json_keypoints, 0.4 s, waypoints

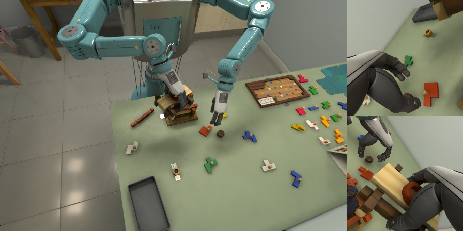R 562 -62 213, 1 0 -100, 91 41 1, 74, tips 16 5 125, 24 95 127, 7 93 125. L 626 117 120, 1 -1 -100, -95 32 -2, 48, tips 15 -15 124, 24 -79 125, 6 -79 125. Base. Camera 942 -229 761, -48 23 -85, 28 95 10
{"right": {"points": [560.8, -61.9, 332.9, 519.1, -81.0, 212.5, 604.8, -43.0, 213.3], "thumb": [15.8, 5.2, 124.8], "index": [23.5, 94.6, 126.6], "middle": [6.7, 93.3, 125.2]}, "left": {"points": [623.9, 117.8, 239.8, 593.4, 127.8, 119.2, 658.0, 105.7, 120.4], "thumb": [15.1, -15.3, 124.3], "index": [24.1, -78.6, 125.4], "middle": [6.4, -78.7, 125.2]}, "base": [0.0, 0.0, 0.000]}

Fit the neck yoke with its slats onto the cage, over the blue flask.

{"right": {"points": [500.1, 4.8, 340.7, 460.9, 3.3, 220.5, 540.2, 5.9, 220.8], "thumb": [15.6, 19.1, 124.1], "index": [23.4, 92.1, 126.9], "middle": [6.6, 83.5, 124.2]}, "left": {"points": [679.5, 166.0, 182.8, 647.2, 174.1, 62.6, 713.3, 157.3, 63.1], "thumb": [15.2, -15.0, 124.3], "index": [24.1, -78.7, 125.4], "middle": [6.4, -78.8, 125.2]}, "base": [0.1, -0.1, 0.000]}
